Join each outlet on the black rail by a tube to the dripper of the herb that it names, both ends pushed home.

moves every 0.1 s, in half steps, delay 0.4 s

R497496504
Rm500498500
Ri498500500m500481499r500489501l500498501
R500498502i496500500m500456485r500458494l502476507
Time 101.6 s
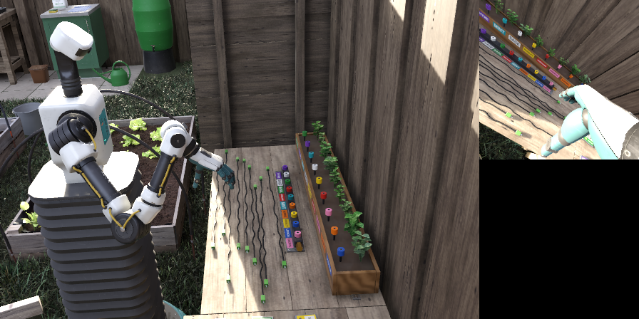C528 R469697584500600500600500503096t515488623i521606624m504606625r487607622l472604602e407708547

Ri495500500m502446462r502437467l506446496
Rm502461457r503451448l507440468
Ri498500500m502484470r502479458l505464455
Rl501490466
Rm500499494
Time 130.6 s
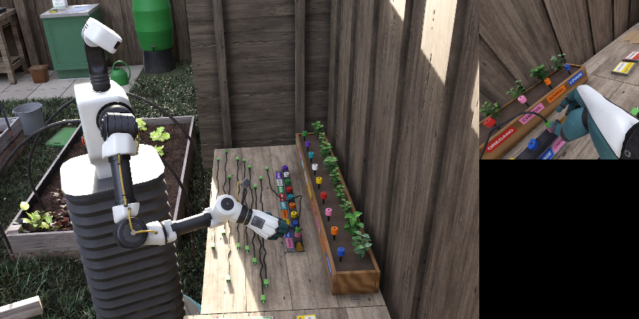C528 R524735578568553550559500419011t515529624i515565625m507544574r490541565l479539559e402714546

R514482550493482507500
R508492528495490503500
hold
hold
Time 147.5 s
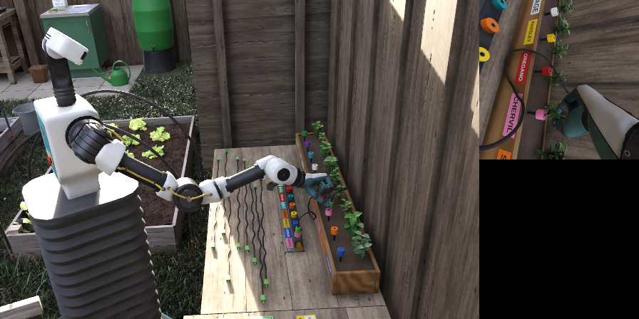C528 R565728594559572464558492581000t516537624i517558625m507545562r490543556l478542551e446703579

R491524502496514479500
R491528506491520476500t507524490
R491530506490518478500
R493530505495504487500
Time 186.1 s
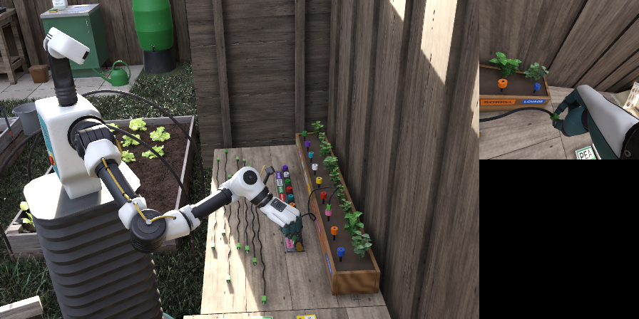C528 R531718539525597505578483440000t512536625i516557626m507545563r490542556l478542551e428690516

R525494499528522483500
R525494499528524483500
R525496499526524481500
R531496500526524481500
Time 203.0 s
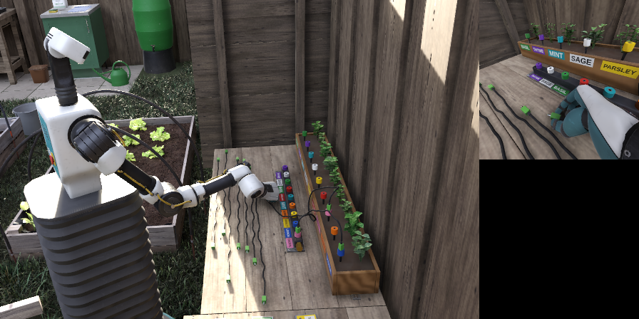C528 R512762665477577560594501535002t515535625i515560626m506543574r490540566l479539559e426718597

Rt504526488i504474488m500500497r500500497
Rm500500497r500500497l501501498
Rm500500497r500500497l500500498
hold
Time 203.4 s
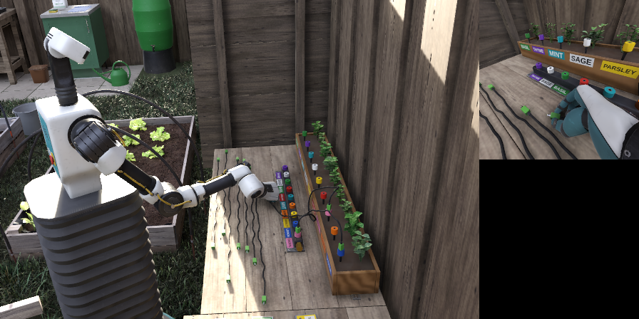C528 R512762665477577560594501535000t515537624i516559625m506543571r490540563l479539557e426718597

Rm500500497r500501497l500500498
hold
R498484500m500500497l500501498
R498462498
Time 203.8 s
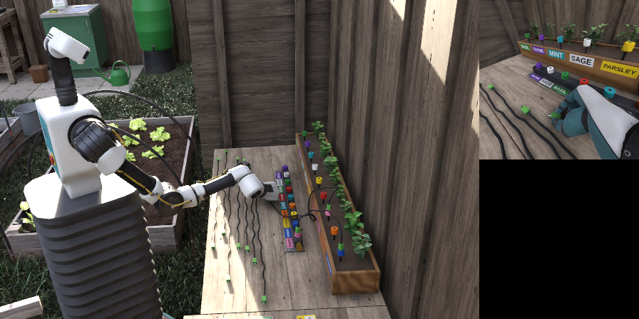C528 R512762665477577560594501535000t515537624i516559625m506544567r490540559l479540553e426718597

R502436490500500498500m500501498r500501499l500501499
R507414477498498498500
R512408464491496494500
R516418454482492486500r499502499
R516438450473488480500
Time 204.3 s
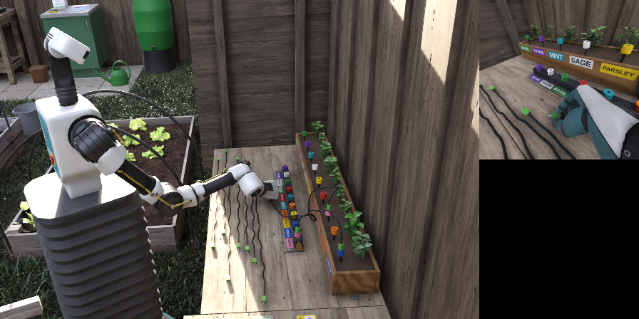C528 R512757664477577560594500535000t515537624i516559625m506544564r490541557l478541551e425718596

R514456450470486477500
R512466453470486477500
R511470455470486477500
R511468455470486477500
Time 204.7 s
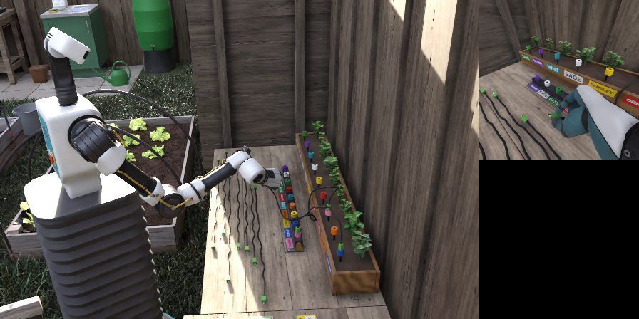C528 R515741656481583552592497539000t515537624i516559625m506545563r490543556l478542551e429717593

R511472455470488477500
R512474453470488475500
R512478453468486475500
R512482453468486477500
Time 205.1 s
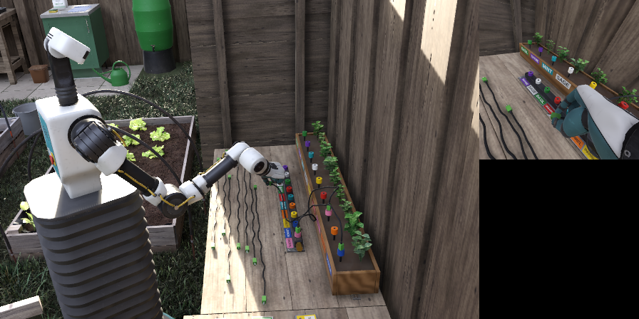C528 R519735646491594532587492549000t515537624i516559625m506545563r490543556l478542551e431716592

R511484455470486477500
R511486455470488477500
R511490455470488477500
R511492455470488477500
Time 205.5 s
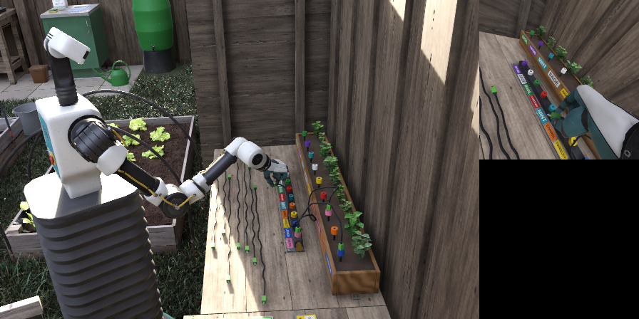C528 R522731635506599511580489559000t515537624i516559625m506545563r490543556l478542551e432716590

R512496453470486477500
R510500453468486477500
R510500453468488475500
R510500453470488475500
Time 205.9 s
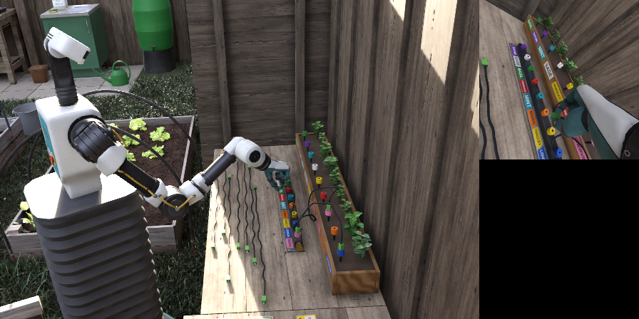C528 R526729625521597492573490568000t515537624i516559625m506545563r490543556l478542551e431717588

R512504453470488477500
R520522453473488480500
R532550454480492486500
R530564461489496492500
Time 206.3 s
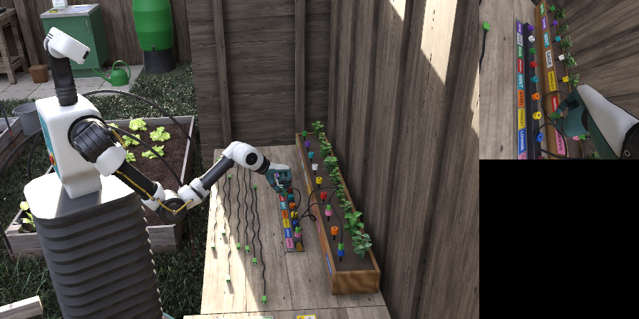C528 R529729615538589474565494576000t515537624i516559625m506545563r490543556l478542551e428720584

R519558477
R506538493
R500516500
hold
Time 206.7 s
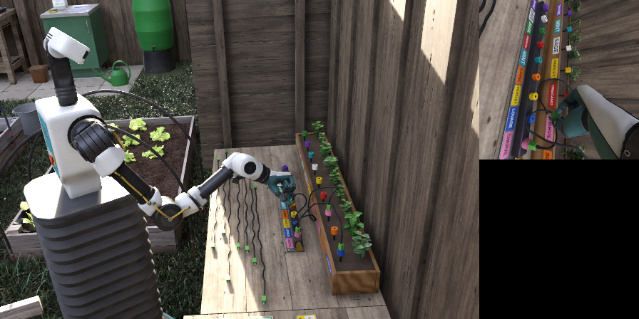C528 R535736605550578464559500581000t515537624i516559625m506545563r490543556l478542551e427721578

hold
hold
R496504499502498492500
R496510499503498486500
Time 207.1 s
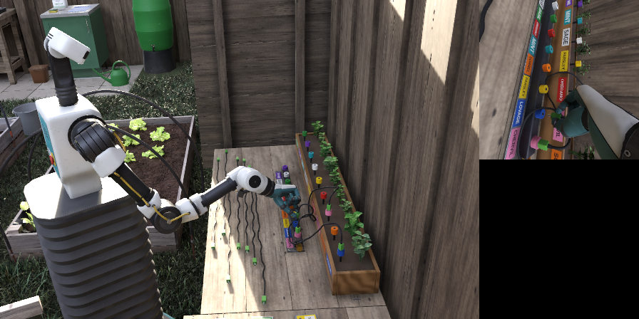C528 R537743603551577463559500581000t515537624i516559625m506545563r490543556l478542551e426721577

R494512501
R496508501
R498508502503500496500
R496510499505500495500
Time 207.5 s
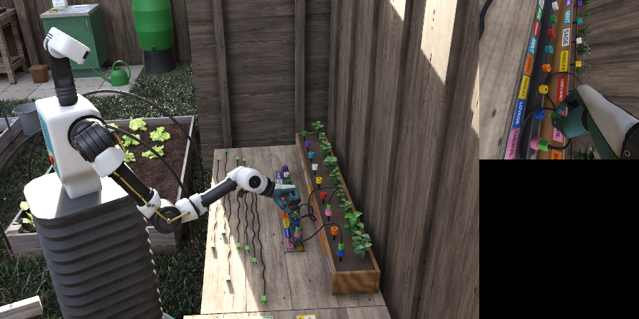C528 R537744603554576464558497581000t515537624i516559625m506545563r490543556l478542551e424723576

R494508499506494493500
R492510498504490491500
R492514498499500484500t506525489
R492518500494516478500
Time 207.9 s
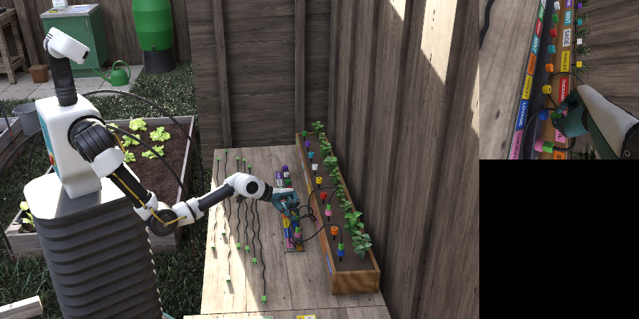C528 R537747603557574465558493581000t515537624i516559625m506545563r490543556l478542551e423724575

R491520506491522476500
R490524508490516478500
R493524505495502485500
R496520499499492494500t509524489i505473487
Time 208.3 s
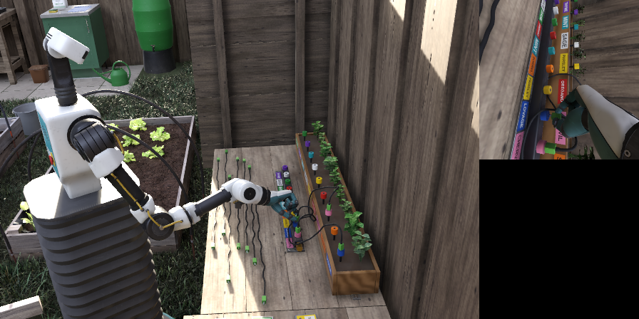C528 R537747602565569467556486582000t514538623i516559625m506545563r490543556l478542551e418726574

hold
R499514496500496502500
hold
Rt511523490i504473487
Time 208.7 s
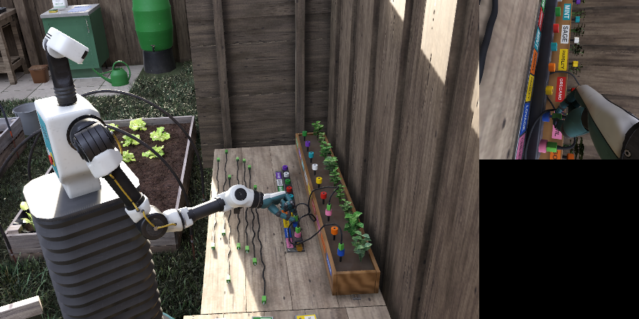C528 R536749604572557460559481578000t511538623i516559625m506545563r490543556l478542551e414727576

R499514496
R498510498t506512496i501486495
R496502499t499500500i500499500
R498498502t500498500i501502500
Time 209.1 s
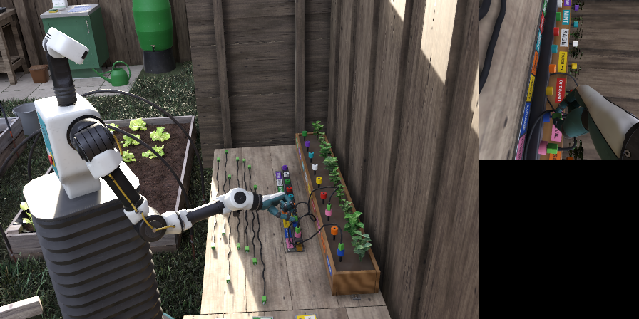C528 R536749604573557463556480580000t511539623i517559625m506545563r490543556l478542551e414728575

R498496500t501497500i501503500
R500492500500502502500
R500486502494500507500
R503478505491500512500t500499500
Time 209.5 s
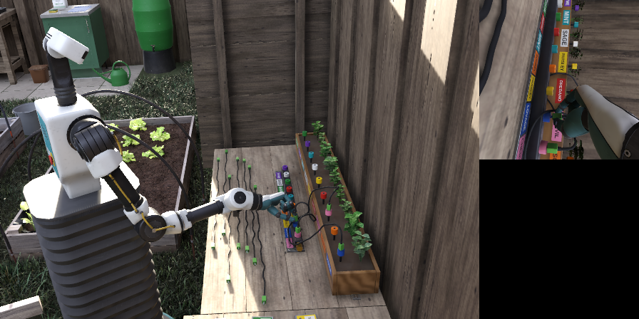C528 R535749604573557462557481580000t510537623i516561626m506545563r490543556l478542551e413728575

R505472505489500516500t500498500i500499500m500500501r500499501l500500501
R505474505488500518500t501497501i499499500m500499505r500498504l500498504
R503476505488500518500t502497501m500498507r500499503l500499503
R501482504491500512500t503497501i499500500m500500505r500499506l501498505
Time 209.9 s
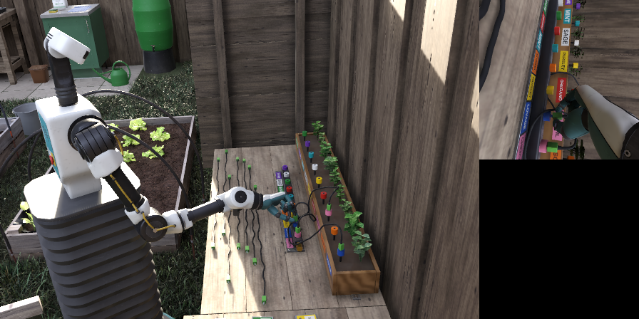C528 R536748603570559461557485580004t512535623i517564626m506545563r490543556l478542551e415727576

R500488502m500500502l500500503
Rm500500502r500500504l500500503
R496496499500500500500m500500502r500500502
Rm500500502r500500502l501500502
